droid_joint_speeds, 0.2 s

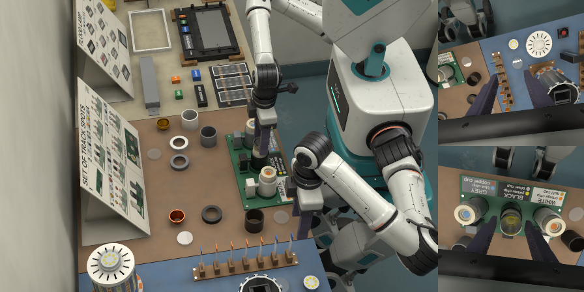R joints 118 18 -107 115 -68 73 -96, 341 -32 119, 0 0 -100, -9 100 0, 59. L joints 146 78 -110 117 -63 115 -137, 311 370 267, 0 0 -100, 0 100 0, 55. Torso joints 278. Base. Camera 571 1162 1422, -6 -67 -74, -100 9 0

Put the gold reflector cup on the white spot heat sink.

[0.09, 0.05, 0.12, -0.05, 0.14, 0.15, -0.08, 0.52, 0.00, 0.00, 0.00, 0.00, 0.00, 0.00, 0.00, 0.57, 0.000, 0.000, 0.000, 0.00]
